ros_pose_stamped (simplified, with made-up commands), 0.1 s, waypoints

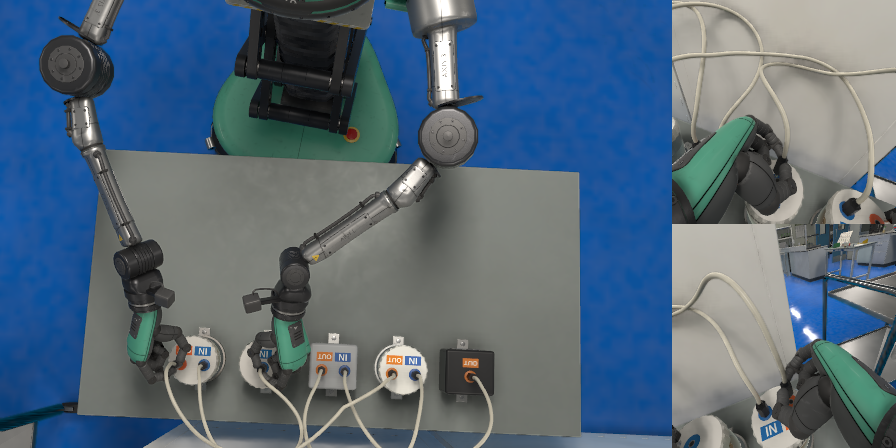R 759 -74 152, 37 64 -68, 89 -46 5, 3, tips 17 34 106, 18 58 108, 7 45 62, -10 43 56, -22 42 51. L 742 67 154, 54 -50 -68, -72 -70 -5, 2, tips 18 -34 106, 18 -58 108, 7 -46 62, -10 -44 55, -22 -42 50. Base. Camera 657 169 1474, -15 -1 -99, -19 98 2
right_pose: {position: {x: 0.7591, y: -0.0739, z: 0.1524}, orientation: {x: -0.778, y: -0.483, z: -0.355, w: 0.188}}
right_gripper: {position: 0.0028}
right_thumb: {thumb_x: 0.0170, thumb_y: 0.0338, thumb_z: 0.1064}
right_index: {index_x: 0.0182, index_y: 0.0584, index_z: 0.1081}
right_middle: {middle_x: 0.0066, middle_y: 0.0448, middle_z: 0.0622}
right_ring: {ring_x: -0.0100, ring_y: 0.0429, ring_z: 0.0557}
right_little: {little_x: -0.0218, little_y: 0.0417, little_z: 0.0506}
left_pose: {position: {x: 0.7415, y: 0.0665, z: 0.1543}, orientation: {x: 0.840, y: -0.366, z: 0.379, w: 0.133}}
left_gripper: {position: 0.0023}
left_thumb: {thumb_x: 0.0182, thumb_y: -0.0342, thumb_z: 0.1058}
left_index: {index_x: 0.0184, index_y: -0.0576, index_z: 0.1079}
left_middle: {middle_x: 0.0065, middle_y: -0.0455, middle_z: 0.0623}
left_ring: {ring_x: -0.0098, ring_y: -0.0438, ring_z: 0.0551}
left_little: {little_x: -0.0220, little_y: -0.0423, little_z: 0.0501}
base: {forward: 0.0000, left: 0.0000, turn_left: 0.000}

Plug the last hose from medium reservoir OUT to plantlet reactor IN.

right_pose: {position: {x: 0.7605, y: -0.0741, z: 0.1456}, orientation: {x: -0.788, y: -0.478, z: -0.336, w: 0.195}}
right_gripper: {position: 0.0011}
right_thumb: {thumb_x: 0.0178, thumb_y: 0.0440, thumb_z: 0.1006}
right_index: {index_x: 0.0200, index_y: 0.0482, index_z: 0.1021}
right_middle: {middle_x: 0.0066, middle_y: 0.0448, middle_z: 0.0623}
right_ring: {ring_x: -0.0106, ring_y: 0.0431, ring_z: 0.0551}
right_little: {little_x: -0.0214, little_y: 0.0417, little_z: 0.0507}
left_pose: {position: {x: 0.7414, y: 0.0641, z: 0.1476}, orientation: {x: 0.820, y: -0.365, z: 0.418, w: 0.141}}
left_gripper: {position: 0.0000}
left_thumb: {thumb_x: 0.0179, thumb_y: -0.0436, thumb_z: 0.1016}
left_index: {index_x: 0.0204, index_y: -0.0476, index_z: 0.1018}
left_middle: {middle_x: 0.0065, middle_y: -0.0446, middle_z: 0.0620}
left_ring: {ring_x: -0.0100, ring_y: -0.0431, ring_z: 0.0553}
left_little: {little_x: -0.0219, little_y: -0.0423, little_z: 0.0509}
base: {forward: -0.0001, left: 0.0005, turn_left: 0.000}
